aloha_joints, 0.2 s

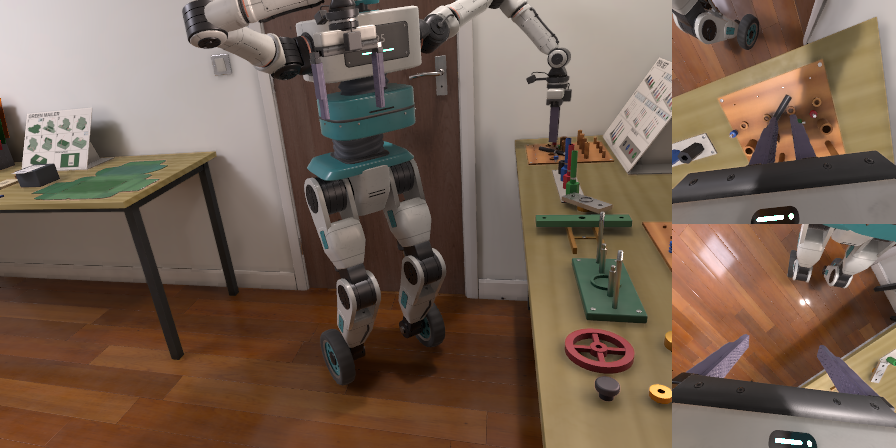R joints 121 50 -98 113 -66 97 -117, 388 -209 1076, 0 0 -100, 0 100 0, 128. L joints 25 113 -79 95 121 -41 6, 180 629 795, 1 -6 -100, -60 80 -5, 23. Torso joints 358. Base. Camera 1389 -687 1264, -86 34 -39, 42 90 -13
[0.443, 1.973, -1.386, 1.661, 2.117, -0.714, 0.097, 0.18, 2.106, 0.870, -1.708, 1.966, -1.148, 1.692, -2.043, 1.00, 0.358, 0.000, 0.000, 0.000]

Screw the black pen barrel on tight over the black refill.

[0.457, 1.968, -1.411, 1.634, 2.198, -0.719, 0.172, 0.18, 2.106, 0.869, -1.708, 1.965, -1.148, 1.692, -2.043, 1.00, 0.358, 0.000, 0.000, -0.001]
